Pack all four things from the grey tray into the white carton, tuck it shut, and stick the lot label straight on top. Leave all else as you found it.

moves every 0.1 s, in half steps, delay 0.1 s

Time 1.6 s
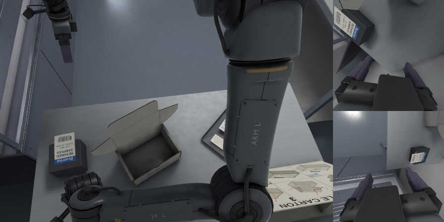C563 R410665392487596475533480408094e440582478 L435689271467594501564523426094e533614265

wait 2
R503502494496506497500
R507504487493512495500
R510506481490520490500e512528502
R511508476485528485500e518540503
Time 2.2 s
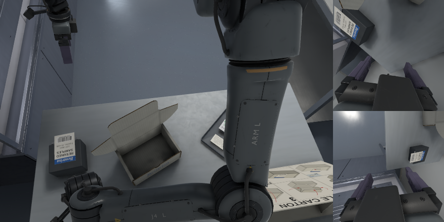C563 R411665390488596473529477407094e441583478 L435689271467594501564523426094e533614265

R514510472481536482500e523544507
R514510472478542477500e529550510
R511512474477550473500e535556511
R508516479475556471500e542560512
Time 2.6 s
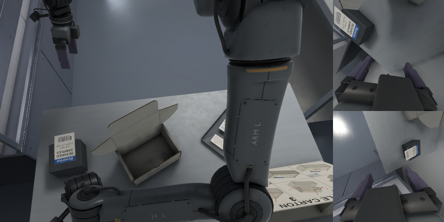C563 R414667384493592462499462408094e446593479 L435689271467594501564523426094e533614265

R505516487476560467500e548560513
R502520498477564463500e554560515
R498524508477566461500e560558516
R496530520479566461500e564554516
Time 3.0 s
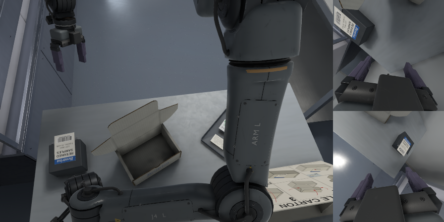C563 R415671382494585448449453428094e456606481 L435689271467594501564523426094e533614265

R494532529481566462500e566548517
R494536542483566460500e568544519
R494538550485562462500e566538519
R496540552486558467500e562530516
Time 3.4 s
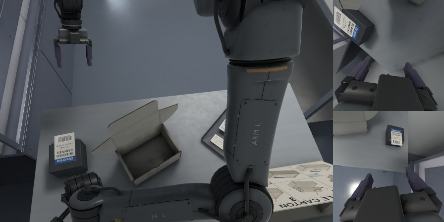C563 R414678388491579439410468472094e470617485 L435689271467594501564523426094e533614265

R498538555490552469500e558524515
R500534553493546474500e551520512
R503530547494536478500e541514510
R503524537495528483500e531510508
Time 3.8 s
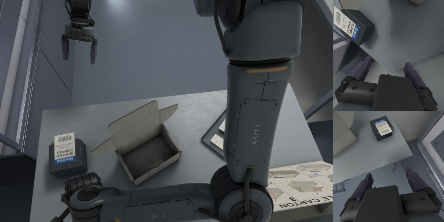C563 R413686400484577438401490513094e483622488 L436689271467594501564523426094e533614265

R501516525498520489500e521506506
R502508513499510496500e512502502
Re504500501
R500500502500500500500
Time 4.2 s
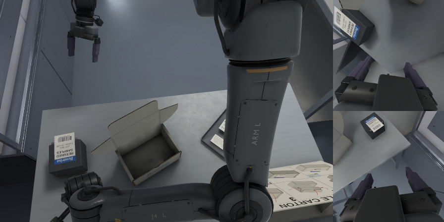C563 R414690406481577438404500529094e489624489 L436689271467594501564523426094e533614265

hold
R500500500
L502498502
L506490511
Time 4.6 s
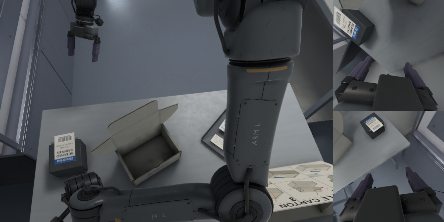C563 R414690406481577438404500529094e489624489 L435689271467594501564523426094e533614265

L512480525
L521466541
L527456552
L530452557
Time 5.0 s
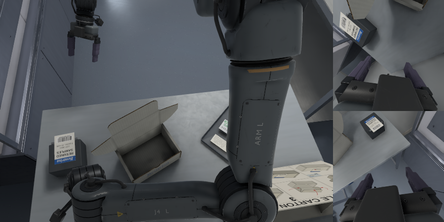C563 R414690406481577438404500529094e489624489 L438684276467594501564523426094e535614264

L526456554
L519468540e500488488
L512480525e496480481
L506490511e496486487
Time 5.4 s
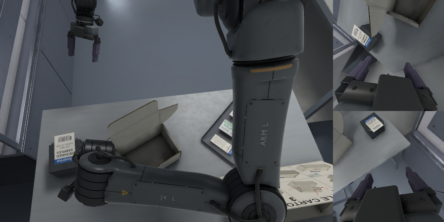C563 R414690406481577438404500529094e489624489 L444675287467594501564523426094e537612263

hold
hold
hold
R500498500 L500498500
R500488500e500488500 L500488500e500488500
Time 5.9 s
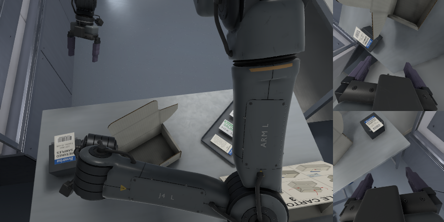C563 R414690406481577438404500529094e489624489 L445674289467594501564523426094e537610261

R500474500e500474498 L498474500e500472500
R498466500e500466498 L498466498e500464500
R500472500e498472500 L500472500e500472500
Re498486500 Le500486500
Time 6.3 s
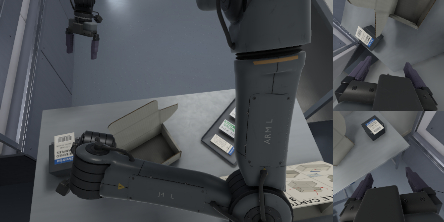C563 R414685406481577438404500529094e489619489 L445669289467594501564523426094e537605261

L500498500
hold
R500498500
hold
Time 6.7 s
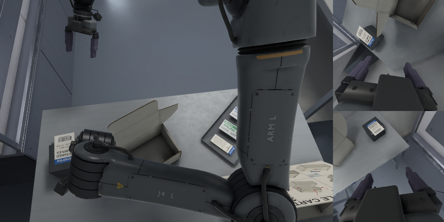C563 R414684406481577438404500529094e489617489 L445667289467595501564523426094e537603261

hold
B500499503
B501496510
B502492518
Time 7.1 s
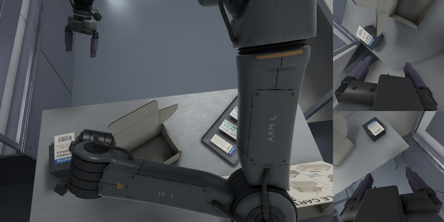C563 R414683406481577438404500529094e488617489 L445667288467594501564523427094e537603261

L500500502 B503489526
B504486533
B505483540
B506480547
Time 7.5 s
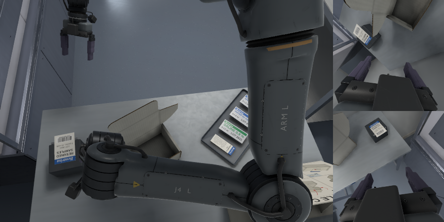C563 R411683401486577437402500521094e479617490 L451667286467594498569523432094e545603266

B506477553
B507475558
B508473563
B509471568
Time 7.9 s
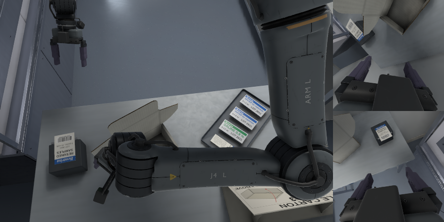C563 R406683391496577436400500505094e459617489 L464667284468594493579523444094e560603279

B510470572
B510469576
B510468578
B510466580
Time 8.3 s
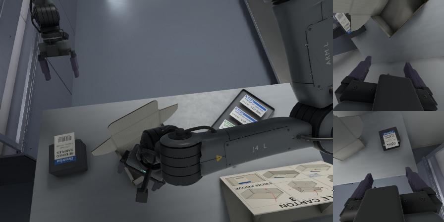C563 R402683375511577437401500483094e432617482 L482667283470594486590523463094e577603300

B511466581
B511466582
B511466580
B511466580
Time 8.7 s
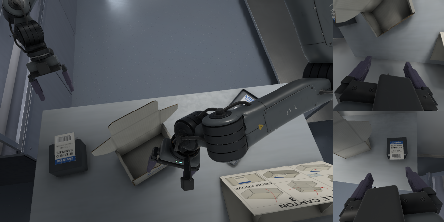C563 R402683357526577441409500459094e404617468 L502667288474594479596523486094e590603327

B511467578
B510469575
B509470572
B509471568
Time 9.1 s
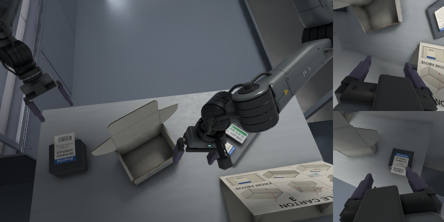C563 R406683340539577449421500438094e381617448 L520667297480594474597523510094e595603356

B508473564
B507475559
B506478553
B506480547
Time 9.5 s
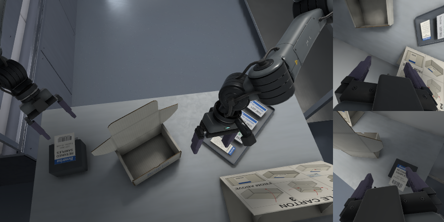C563 R412683326549577458435500424094e367617428 L533667307486594470593523529094e595603380

B505483540
B504486533
B503489526
B502492519
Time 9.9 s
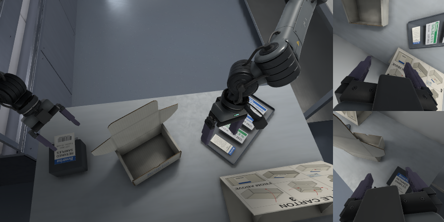C563 R418683319554577465445500416094e359617414 L539667315490594469589523540094e592603396

B501496511
hold
R502500500
hold
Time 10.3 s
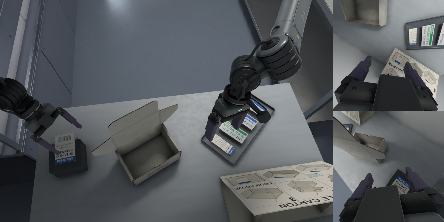C563 R420683317555577467449500414094e358617409 L542667318491594468587523544094e591603400

hold
L496500498500494504460
L492500498501486510460
L486502497503474518460
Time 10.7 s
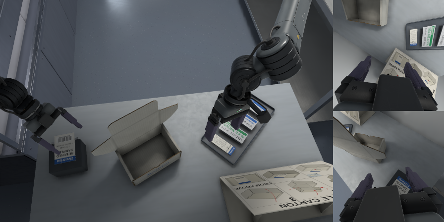C563 R420683317555577467449500414094e358617409 L541667317490594468585525547094e591603400

L480504495505464526500
L471506492508458528464
L465510492512456529500e482518493
L459514490516454527500e483514481
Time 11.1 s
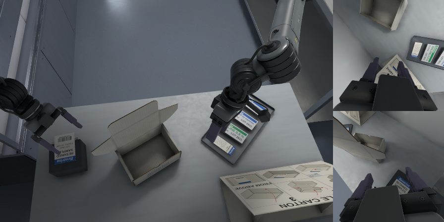C563 R420683317555577467449500414094e358617409 L536668316481593469562536569053e587607401

L459518488517454525500e476518473
L451524485519454523500e474516463
L447532485523452519500e467518454
L443536483527452512500e459516442
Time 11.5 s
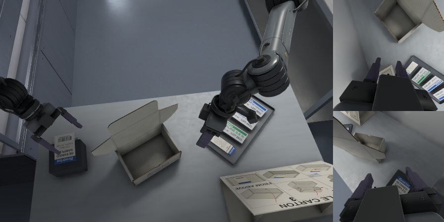C563 R420683317555577467448500414094e358617409 L526673313474593475527532591044e582611396

L437542484528452506500e454514433
L433548478526452501500e440516429
L431554478526452495500
L429558478526452491500
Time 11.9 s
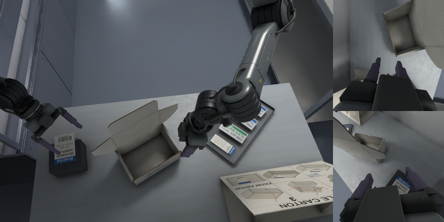C563 R420683317555577467448500414094e358617409 L511683309478596485490513599044e571614382

L429558476523454487500
L433556478519458481500
L439550481515462479500e397504456
L455538487509472483500e420500471
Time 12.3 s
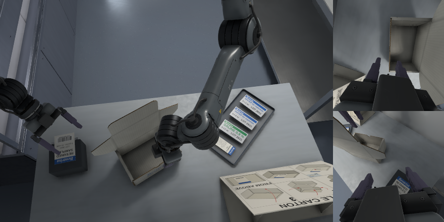C563 R420683317555577467448500414094e358617409 L496696304493600496458500591044e548618368

L473524492505484490500
L490512495502492494500
hold
hold
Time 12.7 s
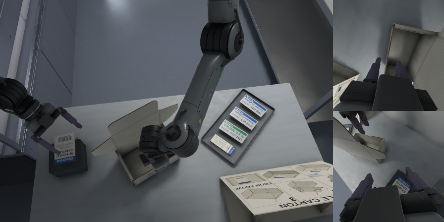C563 R420683317555577467449500414094e358617409 L491701303500600500447500585044e536618363

L502500502
L502502500
L500514500500500502500
L500528500
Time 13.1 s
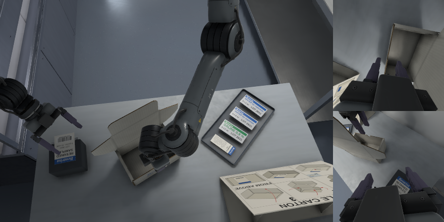C563 R420683317555577467449500414094e358617409 L491701303500600500447500585044e536618363

L502544502
L502556500
L500560500
L500556500
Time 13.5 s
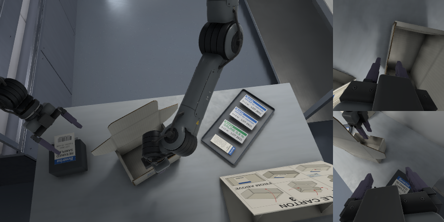C563 R420683317555577467449500414094e358617409 L491712303500600500447500585044e535618363

L500542500
L500526500
L500512500
hold
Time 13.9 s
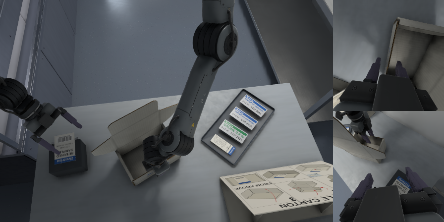C563 R420683317555577467449500414094e358617409 L491720303500600500447500585044e531617362

hold
L500500500500500500460
L500500500500500500460
L500500500500500500460
hold
L500500500500500500460
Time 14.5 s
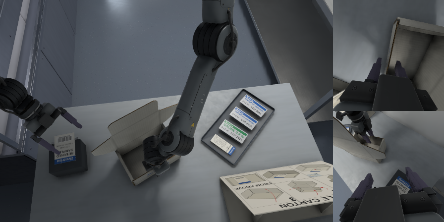C563 R420683317555577467449500414094e358617409 L491720303500600500448500585033e531617361

L500500500
hold
hold
L502500500500498500500
L504500502500494500500
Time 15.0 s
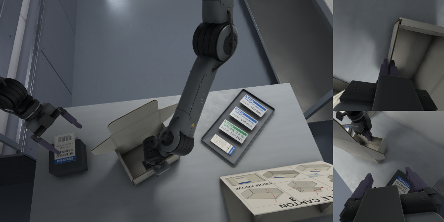C563 R420683317555577467449500414094e358617409 L491720303500600500447500585007e531617361

L506500506500486500500
L509498510500478500500
L513498513500470500500
L515498515502462500500
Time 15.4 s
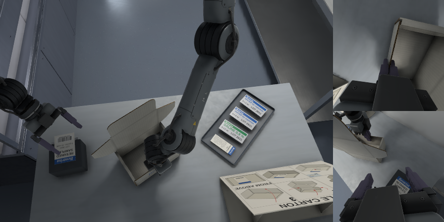C563 R420683317555577467449500414094e358617409 L492720304500600500439500579007e533618364

L515500519502458500500
L515500521500454500500
L516500527500450500500
L514500529500448500500
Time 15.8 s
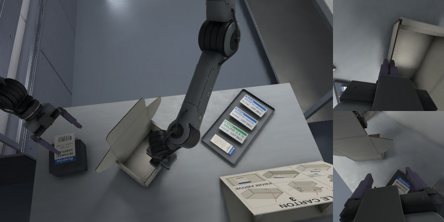C563 R420683317555577467449500414094e358617409 L496720308500600500417500556007e536622371

L510500529500448500500
L506500530500448500500
L504500532500448500500
L502500532500448500500
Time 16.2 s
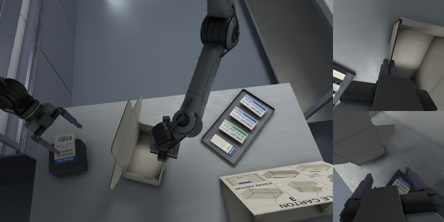C563 R420683317555577467449500414094e358617409 L498720315500600500402500518007e538627382

L498500532500450500500
L494500530500450500500
L492500529500448500500
L490500529500448500500
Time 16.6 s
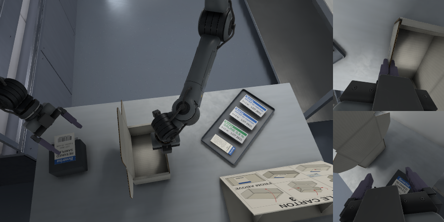C563 R420683317555577467449500414094e358617409 L498720322500600500402500478007e536630393

L486500527500448500500
L483500525500448500500
L481500523500448500500
L479500521500448500500
